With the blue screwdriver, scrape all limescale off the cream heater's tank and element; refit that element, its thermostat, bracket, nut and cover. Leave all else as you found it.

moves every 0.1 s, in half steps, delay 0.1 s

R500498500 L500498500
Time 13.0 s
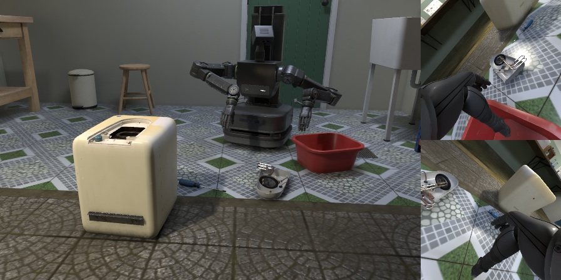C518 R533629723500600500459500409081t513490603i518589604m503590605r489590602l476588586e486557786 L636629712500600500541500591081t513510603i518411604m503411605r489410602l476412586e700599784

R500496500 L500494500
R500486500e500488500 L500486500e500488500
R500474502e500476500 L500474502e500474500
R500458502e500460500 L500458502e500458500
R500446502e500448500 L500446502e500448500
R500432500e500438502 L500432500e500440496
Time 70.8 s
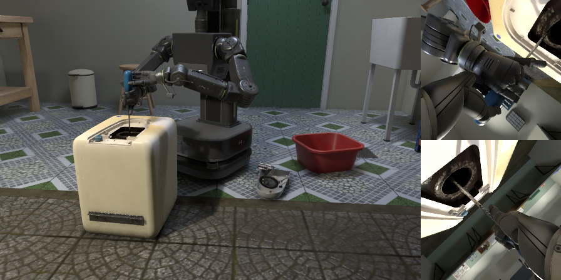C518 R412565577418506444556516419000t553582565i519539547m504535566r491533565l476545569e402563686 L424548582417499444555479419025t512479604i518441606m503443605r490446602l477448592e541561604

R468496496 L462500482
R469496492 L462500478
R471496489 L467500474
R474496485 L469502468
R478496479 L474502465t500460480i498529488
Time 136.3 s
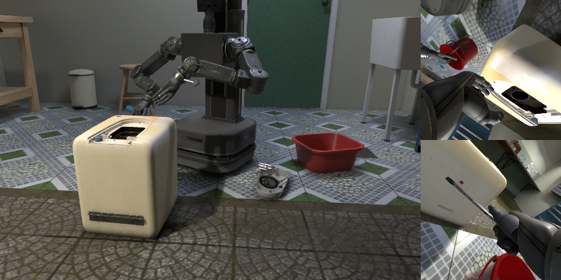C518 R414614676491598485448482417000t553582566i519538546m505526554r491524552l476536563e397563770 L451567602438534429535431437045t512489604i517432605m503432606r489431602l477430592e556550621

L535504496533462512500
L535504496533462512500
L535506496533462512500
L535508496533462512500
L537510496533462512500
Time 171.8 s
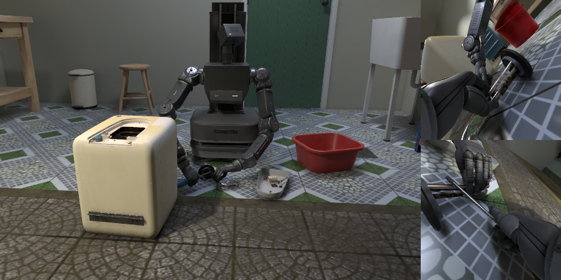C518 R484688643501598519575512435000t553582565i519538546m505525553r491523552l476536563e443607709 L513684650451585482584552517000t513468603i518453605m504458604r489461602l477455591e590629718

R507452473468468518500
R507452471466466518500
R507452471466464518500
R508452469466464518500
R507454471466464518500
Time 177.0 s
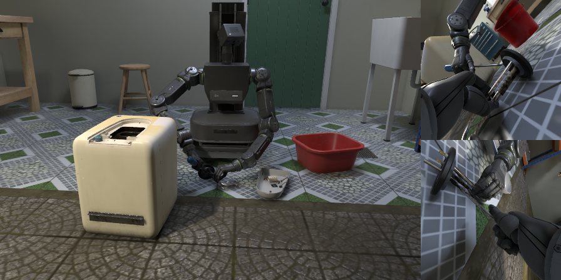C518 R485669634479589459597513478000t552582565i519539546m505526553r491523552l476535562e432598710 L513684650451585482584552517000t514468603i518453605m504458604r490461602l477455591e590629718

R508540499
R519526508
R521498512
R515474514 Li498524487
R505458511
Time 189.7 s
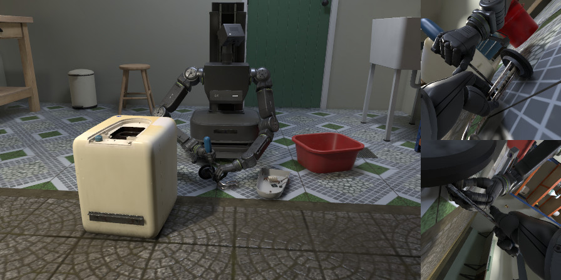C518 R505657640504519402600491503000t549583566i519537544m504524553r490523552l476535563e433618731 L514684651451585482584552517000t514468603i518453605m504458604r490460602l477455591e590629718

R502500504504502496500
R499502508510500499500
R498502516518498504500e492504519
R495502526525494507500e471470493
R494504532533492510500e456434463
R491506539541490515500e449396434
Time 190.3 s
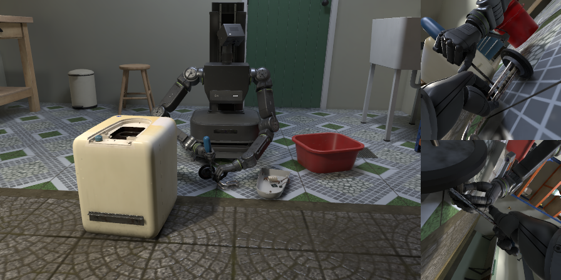C518 R504657642505526404600494504000t552581567i519538545m504524554r490523552l476535562e431618732 L514684651451585482584552517000t514468603i518453605m504458604r490460602l477455591e590629718

R488510537543492515500t498501500
R487510527531496510500t495502499
R495506511514500500500t494503499
R507498491491504489500t495502499
R521488476474508481500t496502499e547616582
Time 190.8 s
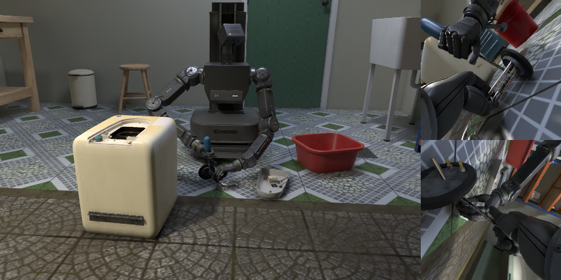C518 R503659647507542409600501508000t549583566i519538546m504524554r490523552l476535562e424603723 L514684651451585482584552517000t514468603i518453605m504458604r490460602l477455591e590629718

R512492469468512480500e562628592
R503496470468516480500e554590559
R498498480474514483500
R501496492482510484500
R499494508495504491500t501500501
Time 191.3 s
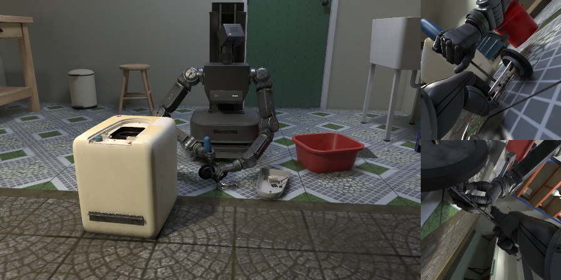C518 R505657641505523403600493503000t546584565i519537544m504524553r490523552l476535563e432619733 L514684651451585482584552517000t514468603i518453605m504458604r490460602l477455591e590629718

R489496525510500499500t501499501e490510535
Re497518544
R501498506502500496500t499500500e508516519
R512500487493502491500e517508492
R515500478489504489500e519504476
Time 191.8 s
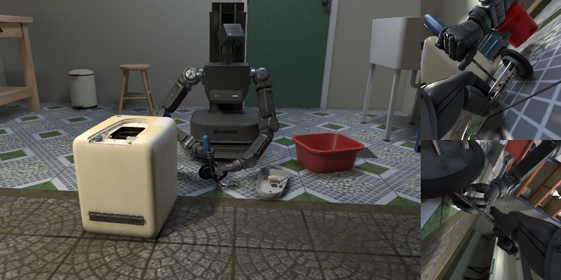C518 R504656643505523403600493503000t547583566i519538545m504524553r490523552l476535562e432621737 L514684651451585482584552517000t514468603i518453605m504458604r490460602l477455591e590629718

R512502485499504494500t499501499e516506486
R506504501512500501500e516522520
R502504518527494507500
R494506532537490512500t499500500
R485508541543490515500
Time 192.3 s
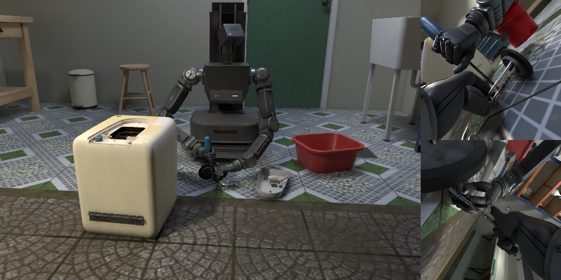C518 R505657642505527404600494504000t546584565i519538545m504524554r490523552l476535562e435623737 L514684651451585482584552517000t514468603i518453605m504459604r490460602l477455591e590629718

R477510542541494515500
R480508534533498510500
R488500519510502497500e505510525
R496492502489504487500
R497490492478506483500
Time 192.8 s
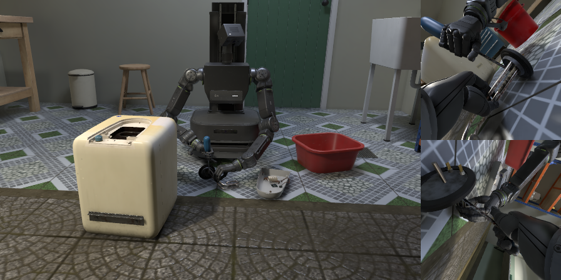C518 R502659648507543410600501508000t546584565i519538546m504524553r490523552l476535562e440630747 L514684651451585482584552517000t514468603i518453605m504458604r490460602l477455591e590629718

R486492484478508485500e477484489
R472498479485508488500e483486492
R462494478e483486490
R463454474e473478487
R467418474t502499501e473478487
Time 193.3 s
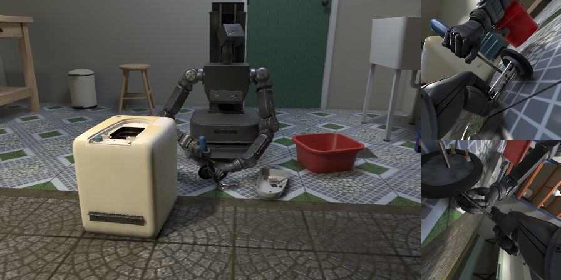C518 R499657645507532405600494506000t545584565i519538546m505525552r491523551l476535562e436628746 L514684651451585482584552517000t514468603i518453605m504459604r490460602l477455591e590629718

R476422479t505498501
R487450488t507497502
Rt507497502
hold
hold
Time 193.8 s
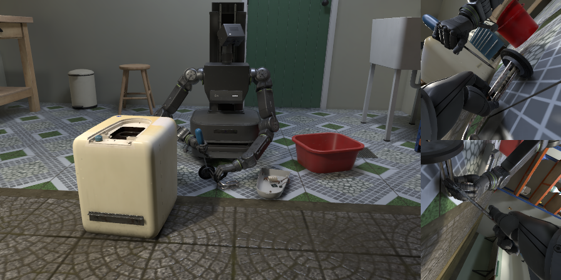C518 R495646641507531405600494505000t552582567i519538546m505525552r491523551l476535562e433625745 L514684651451585482584552517000t514468603i518453605m504459604r490460602l477455591e590629718

Rt501499500
hold
Lt501464479i498525487m501516489r500504497l501503498
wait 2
Lr500503498
R502504502
R509526511500498502500
R516552522500496504500
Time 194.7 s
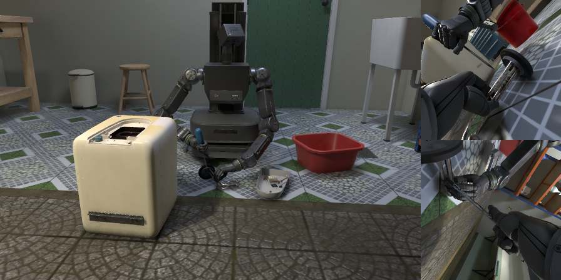C518 R495646641507531405600494505000t552581566i519538546m505525552r491523551l476535562e433625745 L514684651451585482584552517000t514468603i517453605m504459604r489460602l477455591e590629718

R519564524
R520560522502498504500
R524540519
R526518517e510508503
R530502518
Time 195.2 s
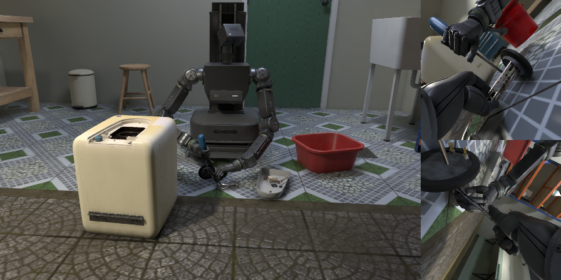C518 R499656645507531405600496506000t552581566i519538546m505525552r491523551l476535562e434626745 L513684651451585482584551517000t514468603i517453605m504459604r489460602l477455591e590629718

R530494516
hold
Rt497501500
R507498505t495502499
hold
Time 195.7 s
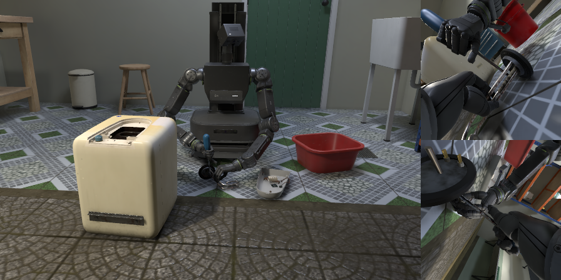C518 R503656647507531405600498507000t553581567i519538545m504524553r490523552l476535562e437628747 L514684651451585482584552517000t514468603i517453605m504459604r489460601l477455591e590629718

Rt495502499
hold
R504500504504500496500
R501506510516498502500t498501500
R496510516527496507500
R496512516527498507500
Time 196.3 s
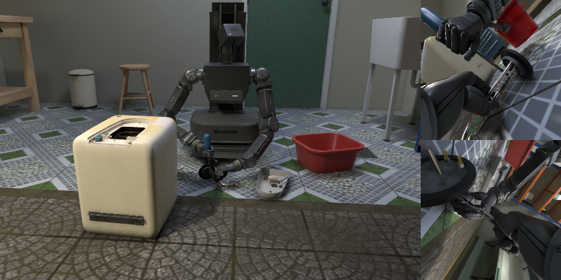C518 R503656648508531405600499508000t547583566i519538545m504524553r490523552l476535562e437628748 L514684651451585482584552517000t514468603i517453605m504459604r489460601l477455591e590629718

R495508509518500502500
R502498500499504492500
R505492493485506486500
R504496498493504489500
R499502506508502499500 Lt500464478i498525486r501503499l502502499
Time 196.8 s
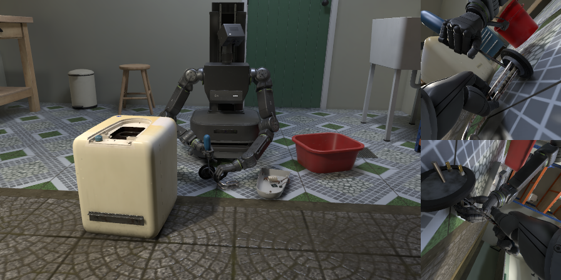C518 R503657649508537407600501509000t546584566i519538545m504524553r490523552l476535562e438629748 L514684651451585482584552517000t514468603i517453605m504459604r489460601l477455591e590629718

R499506510520500504500
R499506510520500504500e519514510
R502500502504502496500
R504494496489506489500
R504494496489504489500
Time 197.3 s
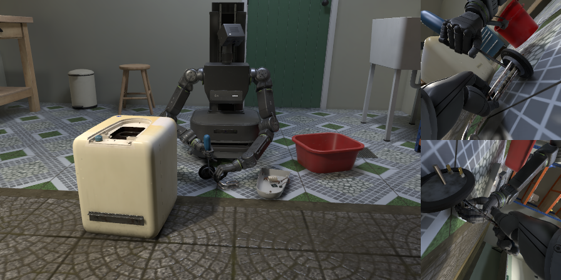C518 R503658649508540409599502510000t546584566i519538546m504524554r490523552l476535562e439630749 L514684651451585482584552517000t514468603i518454605m504459604r489460602l477455591e590629718

R502498502501502494500
R499504508516500502500 Lr501504498
R499508512523498507500
R501504506512500501500
R504496498495504491500
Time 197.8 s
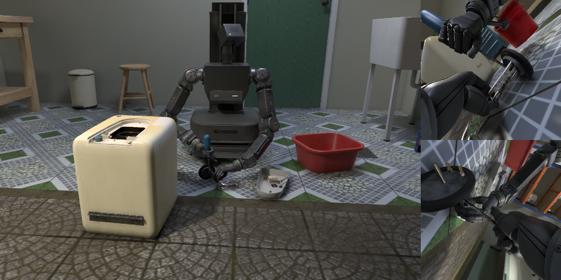C518 R503658649508540409599502510000t546584566i519538546m504524553r490523552l476535562e439630749 L514684651451585482584552517000t514469603i518454605m504459604r489460602l477455591e590629718

R505494494487506488500
R502496498e505504507 Ll501502500
R501502506508502499500
R499508512523498507500
R501504508516500502500
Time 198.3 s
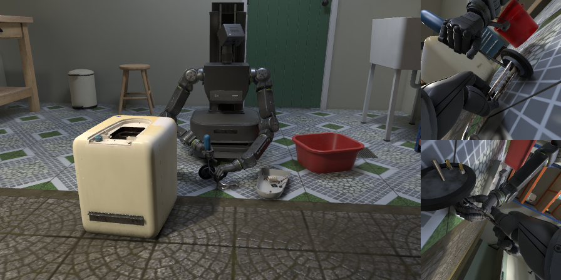C518 R503657649508536407600501509000t546584566i519538545m504524553r490523552l476535562e439630749 L514684651451585482584552517000t514468603i518454605m504459604r489460602l477455591e590629718

R502498500501502494500
R501494492485506486500
R494492485480506484500
R480496480
R469492476491506491500
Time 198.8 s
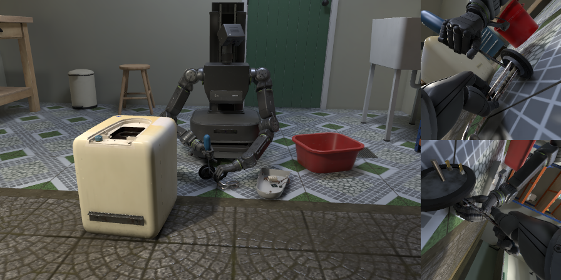C518 R503657648509535407600500509000t546584566i519538545m504524553r490523552l476535562e438630749 L514684651451585482584552517000t514468603i518454605m504459604r489460602l477455591e590629718

R465456474
R467420476 Lr502505498l501503499
R476420483
R485446490r500501495
hold
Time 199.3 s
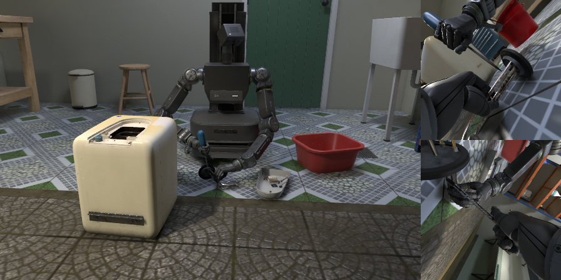C518 R497648644508531405600496507000t545584565i519538546m505525552r491523551l476535562e432625745 L514684651451585482584552518000t514468603i518454605m504459604r490460602l476455591e590629718

Rt501499500
Rt504498501
Rt506497501l500500497 Lr501506497l502503499
Rt508497501
hold
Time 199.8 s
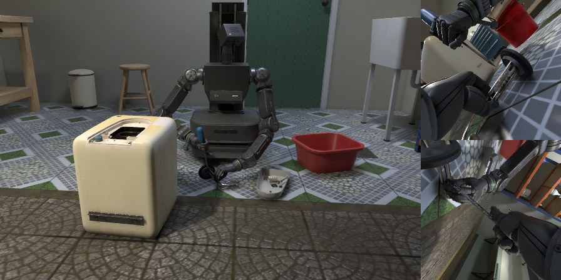C518 R496645643508531405600496507000t547583566i519538546m505525552r491523551l476534562e432624745 L513684651451585482584551517000t514468603i518454605m504459604r490460602l476455591e590629718

Rt505498501
hold
hold
R543498515492500503500
R577498529485502504500
R583514534485504504500
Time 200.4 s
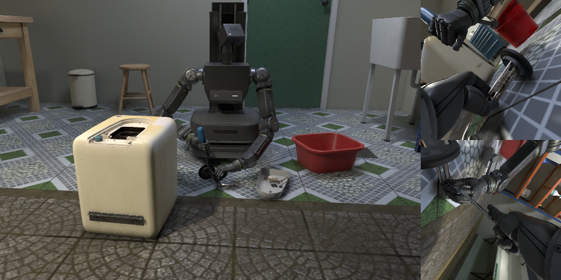C518 R499645644508529405600497507000t554581567i519538546m505525552r491523551l476534562e433625746 L513684651451586482584551517000t514468603i518454605m504459604r490460602l477455591e590629718

R559532527490504503500
R528546515
R509548507
R494536499
R481524494
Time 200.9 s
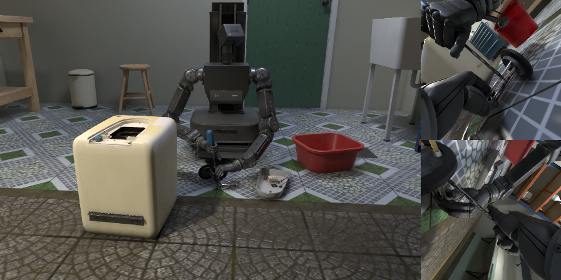C518 R508651648505524403600498505000t554581567i519538546m505525552r491523551l476534562e442632750 L513684651451585482584551517000t514468603i518454605m504459604r490460602l477455591e590629718

R473512487
R469508486
R475504489l500500497
hold
Rl500500497
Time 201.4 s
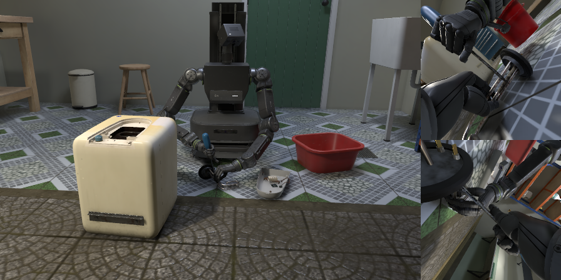C518 R504654647506525403600497505000t552583565i519539546m505525552r492522550l477534562e436627746 L513684651451586482584551517000t514468603i518453605m504459604r490460603l477455591e590629718

R494500495
Rr499502495l500500497
Li498524487r501507496l502504498
R496500498499498506500
R494504503509496513500e513512514
R491510511522492519500l500500497 Lr502505497
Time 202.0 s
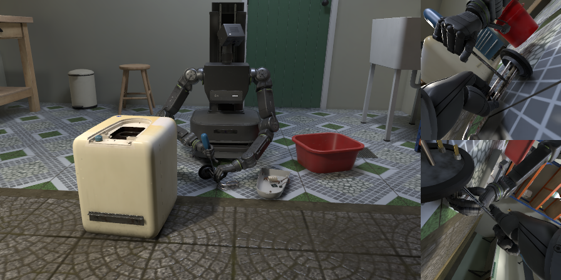C518 R503654646506526404600496505000t552584564i519539546m505525552r492522550l477533561e435627745 L513684651452586482584551517000t514468603i518453605m504459604r488460602l476456591e590629718

R488514517533492524500
R486516517535492524500l500500497e517512508
R489510505518496514500e514510504 Lr502507496l503503499
R497502490496500504500l500500497e508504497
R505494476475504493500l500500497
